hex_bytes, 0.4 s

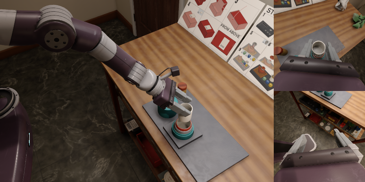R -168 610 51, 28 68 67, 95 -11 -28, 94. L 117 664 491, 75 64 -16, -21 0 -98, 47. Camera 832, -6 76 65, 100 8 0

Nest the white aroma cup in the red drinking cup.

8008038028008008000007D885880D7F57FC812955
